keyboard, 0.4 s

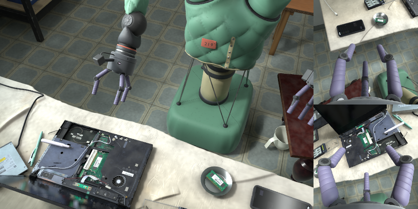R -146 705 597, -31 69 -65, -95 -16 28, 100. L 425 702 530, -49 69 -54, -87 -36 32, 60. Camera 882, 0 77 63, 100 0 0

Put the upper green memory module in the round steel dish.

esc
